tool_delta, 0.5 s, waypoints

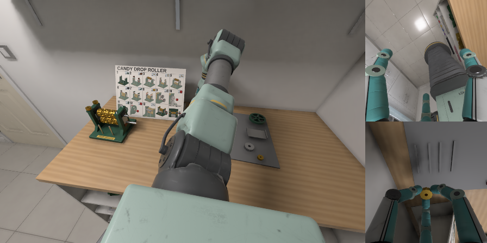R 132 488 723, 0 100 0, -74 0 -67, 22, tips 0 -18 146, 16 9 146, -17 9 146. L -424 147 -23, 0 100 0, 18 0 98, 142, tips 0 82 147, 71 -41 147, -71 -41 147. Base. Head -80 42. Camera 581, 0 67 74, 100 0 0

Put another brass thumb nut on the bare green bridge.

R494511423500500494485t500504498i495497498m504498498 L501500501500500500500 E500500
